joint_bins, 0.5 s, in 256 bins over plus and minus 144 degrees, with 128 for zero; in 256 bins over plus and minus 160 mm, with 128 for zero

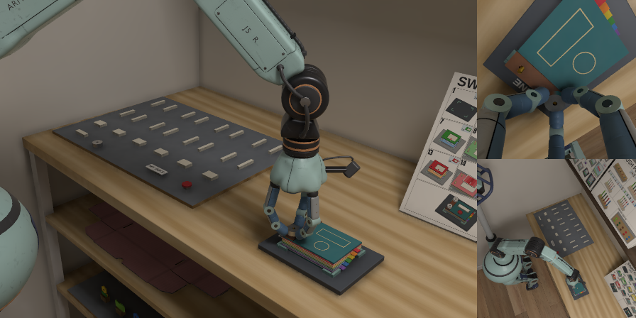R joints 44 43 90 8 42 113, 378 -396 53, 0 -1 -100, -96 -29 0, 18, tips 0 -18 146, 13 7 146, -16 9 147. Torso joints 272. Base. Camera -264 -878 580, 64 62 -44, 70 -71 2

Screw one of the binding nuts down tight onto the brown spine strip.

128 128 128 128 128 170 6 129 128 128 128 128 128 128 127 127 128 128 128 128
